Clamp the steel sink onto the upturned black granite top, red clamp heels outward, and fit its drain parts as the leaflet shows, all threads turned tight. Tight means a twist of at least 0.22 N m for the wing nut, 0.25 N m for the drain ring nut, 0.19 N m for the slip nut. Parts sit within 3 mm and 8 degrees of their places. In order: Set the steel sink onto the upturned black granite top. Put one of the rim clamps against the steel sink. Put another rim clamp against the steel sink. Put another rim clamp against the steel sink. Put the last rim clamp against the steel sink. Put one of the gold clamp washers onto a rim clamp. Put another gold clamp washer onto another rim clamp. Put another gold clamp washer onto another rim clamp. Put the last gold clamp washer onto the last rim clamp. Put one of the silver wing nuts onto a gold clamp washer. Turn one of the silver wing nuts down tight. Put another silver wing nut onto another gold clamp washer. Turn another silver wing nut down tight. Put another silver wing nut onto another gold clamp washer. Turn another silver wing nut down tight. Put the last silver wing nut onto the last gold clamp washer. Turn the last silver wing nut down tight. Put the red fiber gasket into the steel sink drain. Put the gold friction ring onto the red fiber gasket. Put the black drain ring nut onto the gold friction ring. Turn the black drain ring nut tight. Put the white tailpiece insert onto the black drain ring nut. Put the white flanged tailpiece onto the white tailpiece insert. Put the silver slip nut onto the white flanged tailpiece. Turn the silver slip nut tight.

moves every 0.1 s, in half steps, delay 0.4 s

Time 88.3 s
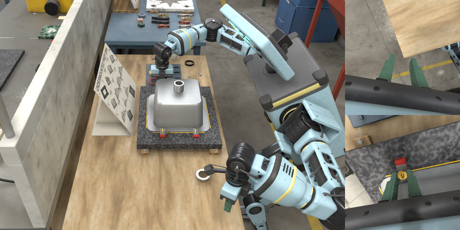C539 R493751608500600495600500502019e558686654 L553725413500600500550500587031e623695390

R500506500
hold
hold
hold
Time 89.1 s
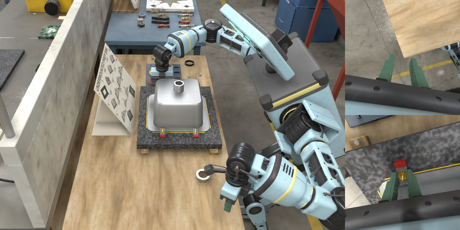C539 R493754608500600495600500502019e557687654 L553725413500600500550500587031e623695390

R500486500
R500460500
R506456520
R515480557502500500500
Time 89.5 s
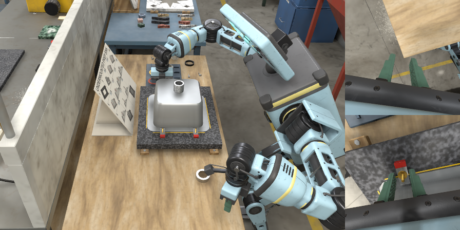C539 R493754608500600495600500502029e557687654 L553725413500600500550500587031e623695390

R524510590
R529528606504500500500e554510550
R529538610e556512547
R529542608504500500500
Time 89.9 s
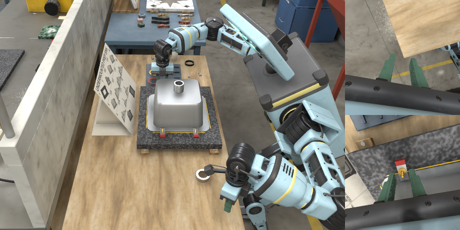C539 R494747611500600495600500503029e559685655 L553725413500600500550500587031e623695390

R529546604506500499500
R526542592
R518532571
R512520547
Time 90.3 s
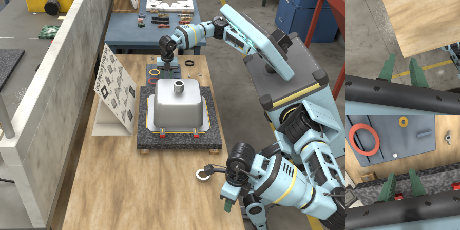C539 R499752632500600497600500503029e570687666 L553725413500600500550500587031e623695390

R506510526
R503504510
hold
hold
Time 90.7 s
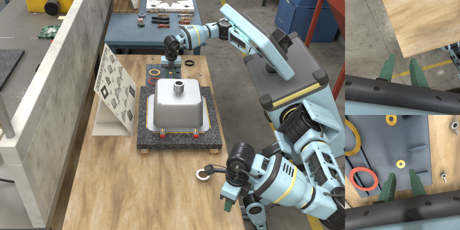C539 R505761653500600499600500503029e579692672 L553725413500600500550500587031e623695390

hold
R498504498
R496508498502498500500
R496510500
R498510500
R498510500
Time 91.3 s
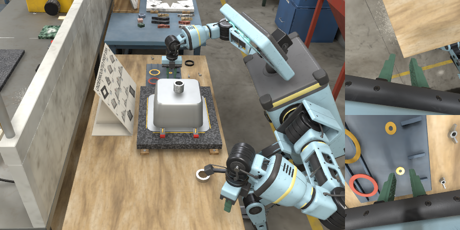C539 R506762655500600500600500503029e580692673 L553725413500600500550500587031e623695390

R498510500
R498510500
R500510500
R500510500
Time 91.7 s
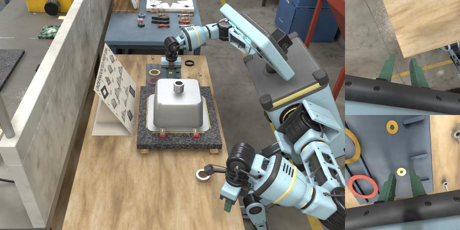C539 R505764655500600500600500503029e579693672 L553725413500600500550500587031e623695390

R500508500
R500508500
R500510500
R500500500
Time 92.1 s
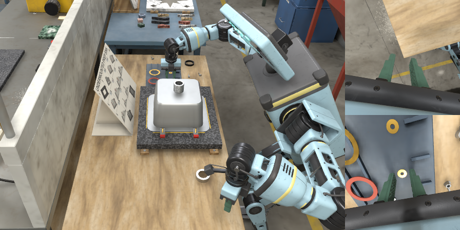C539 R505767655500600500600500503029e578693672 L553725413500600500550500587031e623695390

hold
hold
hold
hold
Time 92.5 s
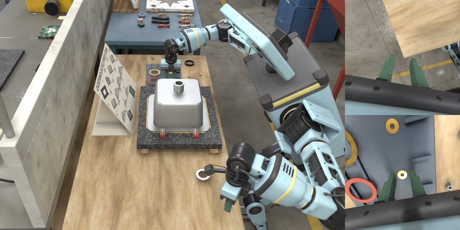C539 R505768655500600500600500503029e578694672 L553725413500600500550500587031e623695390

hold
hold
R500502502500500500471
hold
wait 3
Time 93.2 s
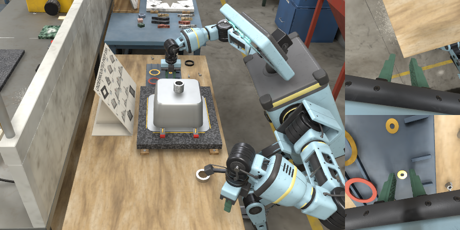C539 R505768655500600500600500503029e578694672 L553725413500600500550500587031e623695390

hold
R502488500
R502472496500498500500
R504458478500488500500
R508448455500476500500
R514432433500462500500
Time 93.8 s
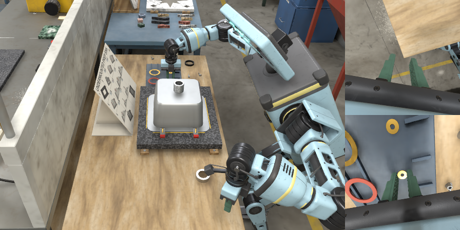C539 R505768655500600500600500503019e578694672 L553725413500600500550500587031e623695390

R519418416500448500500
R520414408498438498500
R520414408498434498500e483464485
R520414408500428498500
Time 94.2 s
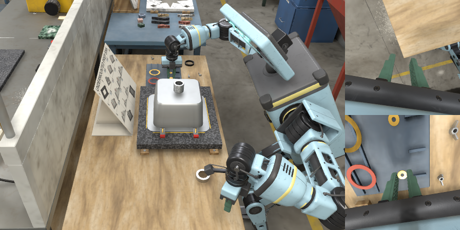C539 R506759650500600500599500513019e580692672 L553725413500600500550500587031e623695390

R520414408500424498500
R522418404498418496500
R522424402498412496500
R523436398500406498500e456460454
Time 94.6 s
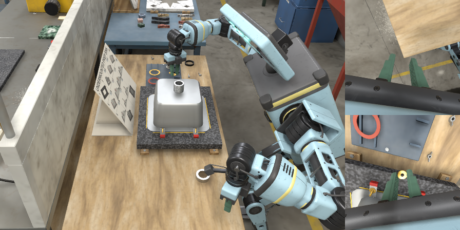C539 R510741631500600500584500554019e578686671 L553725413500600500550500587031e623695390

R523448396500402498500e455458448
R523454394500402498500
R523458394500402496500
R525468391502400496500
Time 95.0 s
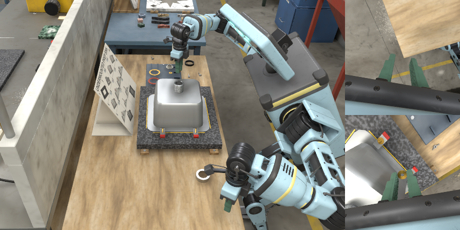C539 R515724613501600500544500590019e570678664 L553725413500600500550500587031e623695390

R524478387500400498500
R524494384500402498500e453484416
R524508382502404498500e452494408
R526526381502412500500e453506402
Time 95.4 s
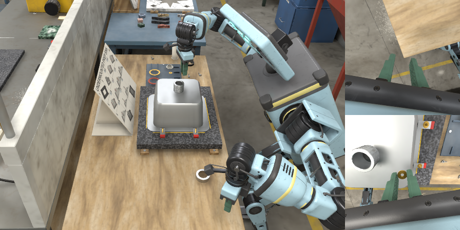C539 R521712586503600502462500593019e559670651 L553725413500600500550500587031e623695390

R524544386500426500500e460516405
R523558392500446500500
R522572402500464500500
R516592426498482500500
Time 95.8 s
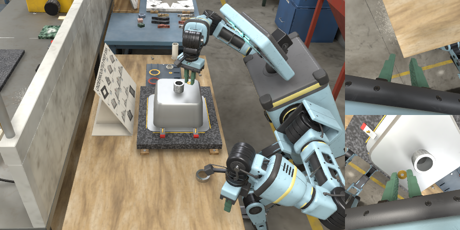C539 R526709564502600504413500550019e548667632 L553724413500600500550500587031e623694390

R508604455
R504592480
R501568492
R500546498500500500500
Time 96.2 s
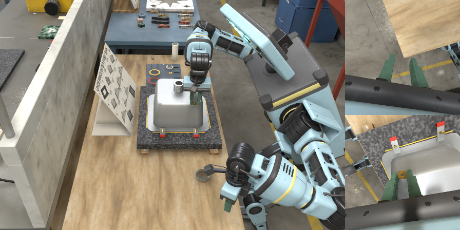C539 R532722537500600506400500499019e540672611 L553725413500600500550500587031e623694390

R500530500e498512500
R500516502e500500502
R500504500
R500500500
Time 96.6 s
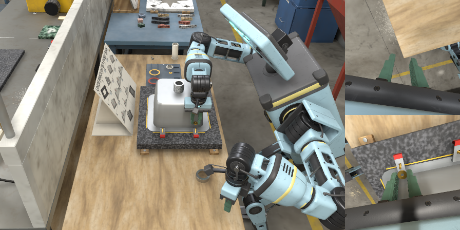C539 R534742530500600505400500497019e537683605 L553725413500600500550500587031e623694390

hold
hold
R502502502
R504504502
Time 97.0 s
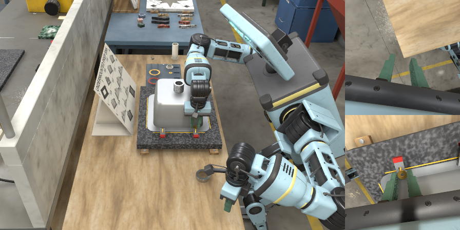C539 R533746530500600505400500497019e537684605 L553724413500600500550500587031e623694390

R504506502
R502506502
R502506502
R504506502
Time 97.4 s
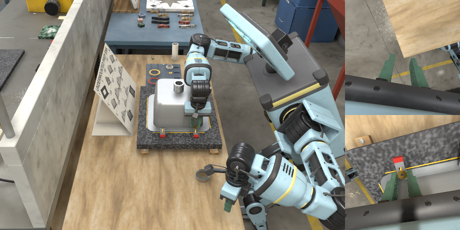C539 R534746530500600505400500497019e537684605 L553725413500600500550500587031e623695390

R502508502
R500508502
R500508500
R500510500
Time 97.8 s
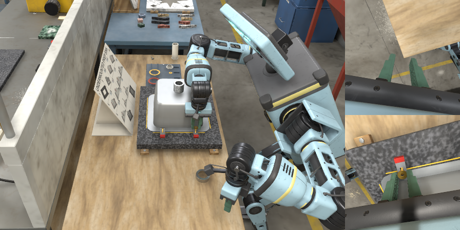C539 R535748531500600506400500497019e537685605 L553725413500600500550500587031e623695390

R500510500
R500508500
R500508500
R500510500
